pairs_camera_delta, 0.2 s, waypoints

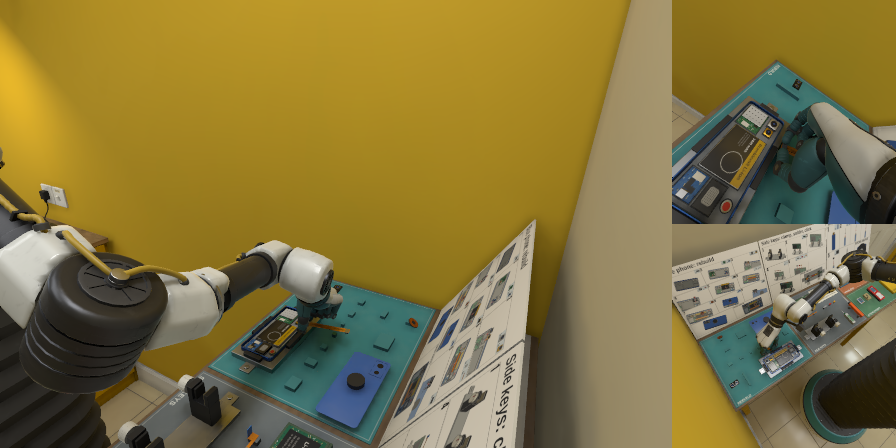R -60 213 783, -19 88 43, 35 -35 87, 2, tips 17 35 106, 18 57 109, 6 45 63, -10 43 56, -22 42 51. Base. Camera 521, 1 -93 -37

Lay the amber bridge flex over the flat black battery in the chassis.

position x=-20 y=-1 z=-3 rotation rx=+0.8 ry=-18.4 rz=-6.5 grip=-2 thumb thumb_x=+1 thumb_y=+7 thumb_z=-3 index index_x=+1 index_y=-5 index_z=-4 middle middle_x=+0 middle_y=+0 middle_z=+0 ring ring_x=+0 ring_y=+0 ring_z=+0 little little_x=+1 little_y=+0 little_z=+0 | base forward=+0 left=+0 turn_left=+0.0
